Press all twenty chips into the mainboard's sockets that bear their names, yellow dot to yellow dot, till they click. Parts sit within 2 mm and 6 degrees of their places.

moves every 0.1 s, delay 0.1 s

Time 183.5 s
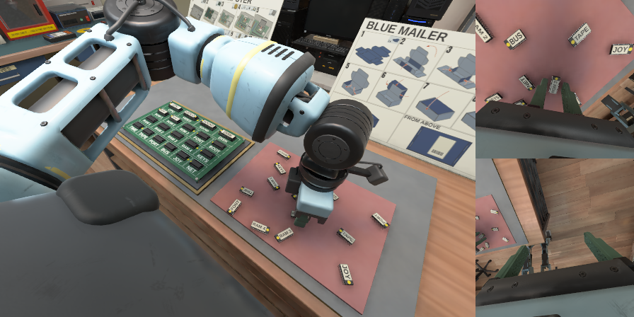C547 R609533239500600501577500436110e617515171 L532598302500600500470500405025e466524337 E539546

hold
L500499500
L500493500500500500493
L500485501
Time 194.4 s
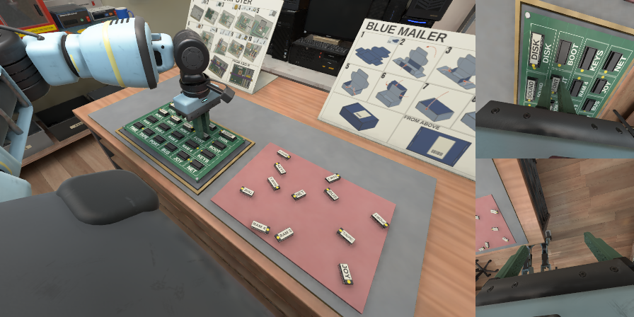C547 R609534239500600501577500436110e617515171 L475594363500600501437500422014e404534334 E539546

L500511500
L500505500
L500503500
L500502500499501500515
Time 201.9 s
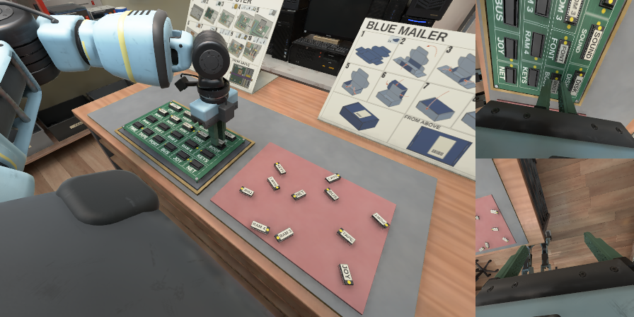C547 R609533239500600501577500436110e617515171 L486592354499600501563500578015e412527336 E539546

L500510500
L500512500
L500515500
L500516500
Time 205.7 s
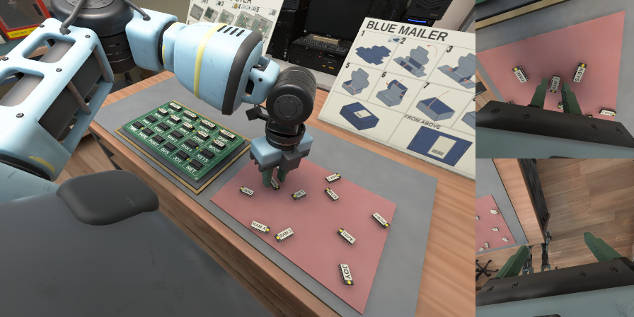C547 R609533239500600501577500436110e617515171 L520597323499600500591500541028e448523340 E539546

L500501500
hold
hold
hold
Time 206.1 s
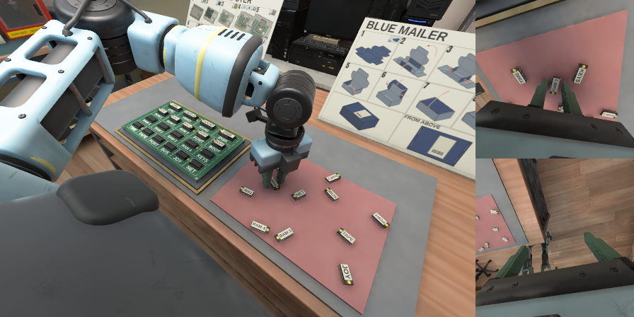C547 R609533239500600501577500436110e617515171 L521598323499600500591500541028e448524340 E539546

hold
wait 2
L500499500500500500493
L500492500
L499485500e496490498
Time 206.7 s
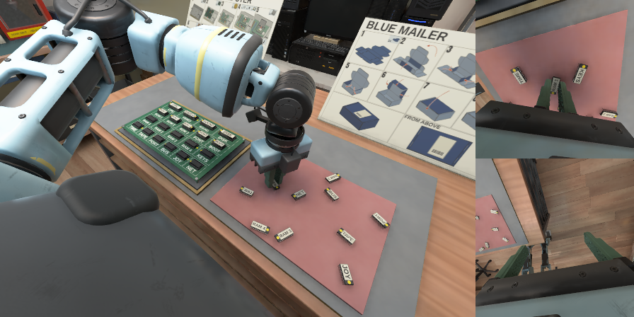C547 R609533239500600501577500436110e617515171 L521598323499600500591500541015e448524340 E539546

L495480503500504500500e491489498
L489480507500510500500e484493499
L478483515500519500500e471498500
L468487522500527500500e463502499
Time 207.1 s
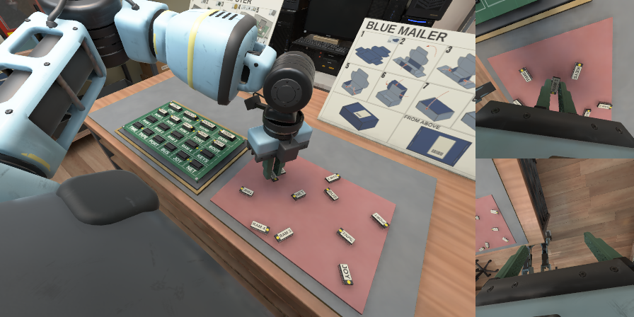C547 R609533239500600501577500436110e617515171 L518590325500600500594500534015e444520340 E539546

L460492527499535500500e455513499
L455497530500539501500e450522498
L452499532500541500500e450519493
L453500532500542500500
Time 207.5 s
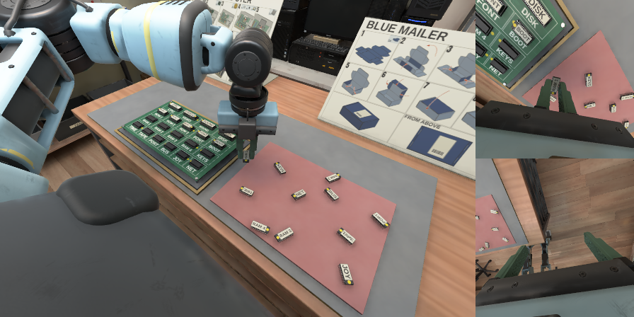C547 R609533239500600501577500436110e617515171 L502586336500600500599500487015e425525339 E539547

L454500531500542501500
L455499531501541501500
L455500531501540500500
L455500531500540500500e468509484
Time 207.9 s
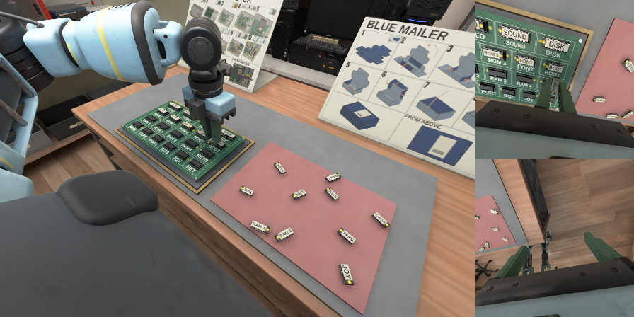C547 R609533239500600501577500436110e617514171 L481586349500600500573500432015e406531334 E539546

L455500531500540500500
L456500531501540500500
L455502531501541501500
L456502531500540501500
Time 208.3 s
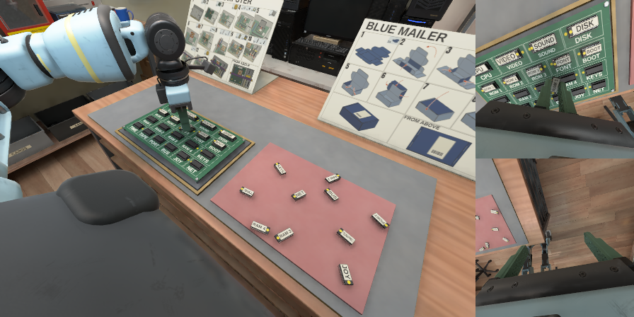C547 R609534239500600501577500436110e617515171 L462587363500600500523499403015e394536327 E539546

L456505530500539500500
L458507529501537500500
L461509527501535500500
L468509523501530501500
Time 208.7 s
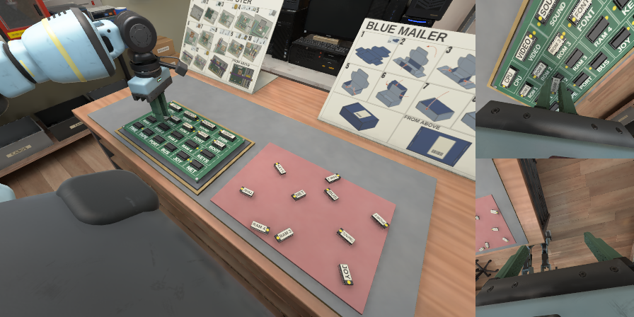C547 R609534239500600501577500436110e617515171 L442588376500600499467499406015e388539323 E539546

L478507516501521501500
L488504509500512500500
L495502503500505500500
hold
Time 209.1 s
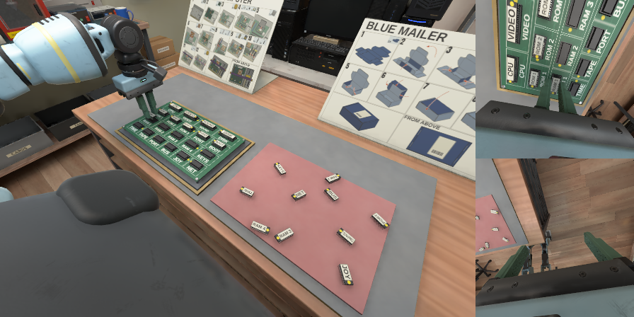C547 R609534239500600501577500436110e617515171 L432592383499600499438499421015e386540322 E539546

L500500500
hold
hold
L501502500500500499500
L501504499
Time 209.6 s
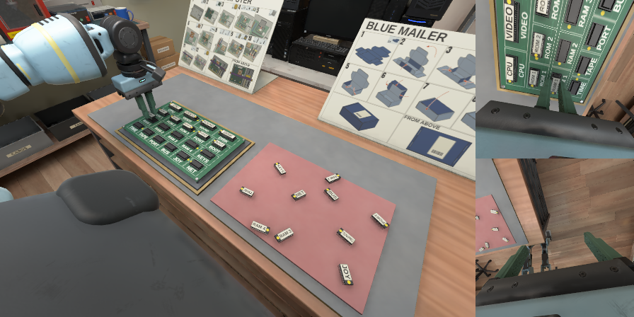C547 R609534239500600501577500436110e617515171 L431592383499600500437499422015e386540322 E539546

L500505499
L500507500
L500511500
L500512500
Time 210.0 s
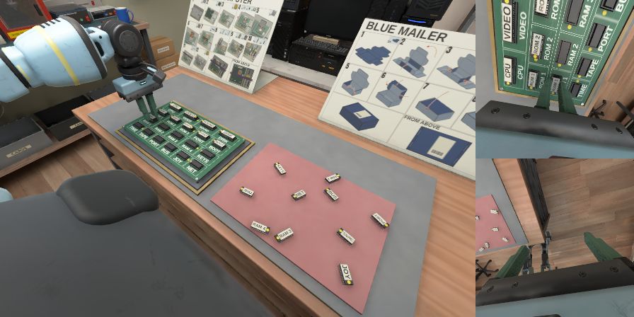C547 R609534239500600501577500436110e617515171 L432594383500600500437499422015e386541321 E539546

L500515500
L500514500
L500507500
L500501500
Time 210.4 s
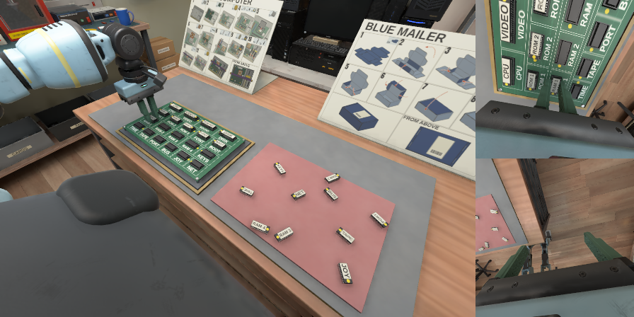C547 R609534239500600501577501436110e617515171 L431595384500600501437500422016e386541322 E539546

L500500500
L500499500500500500513
hold
hold
